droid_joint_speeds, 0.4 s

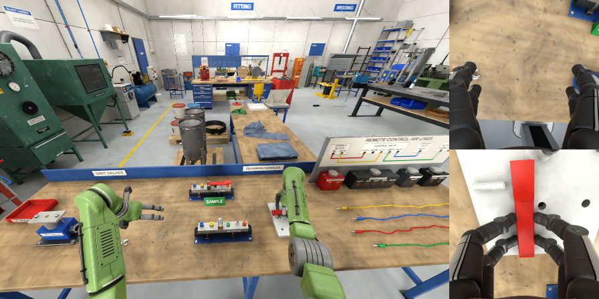R joints 15 25 31 49 48 -133 -144, 600 -337 31, 0 -1 -100, -100 4 0, 19, tips 18 -16 146, 18 19 146, -18 20 146, -18 -15 146. L joints 22 -18 72 75 139 141 -152, 516 313 158, 38 -9 -92, 11 -98 14, 126, tips 18 74 147, 18 -74 147, -18 -74 147, -18 74 147. Torso joints 728. Base. Camera 123 -5 736, 84 -5 -54, -6 -100 0

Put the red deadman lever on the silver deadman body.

[0.00, -0.01, 0.07, -0.01, 0.05, -0.08, 0.05, 0.97, 0.000, 0.013, -0.008, 0.000, -0.019, -0.014, 0.000, -0.019, -0.013, 0.000, 0.019, -0.014, 0.00, 0.00, 0.00, 0.00, 0.00, 0.00, 0.00, 0.00, 0.000, 0.000, 0.000, 0.000, 0.000, 0.000, 0.000, 0.000, 0.000, 0.000, 0.000, 0.000, 0.000, 0.000, 0.000, 0.000]
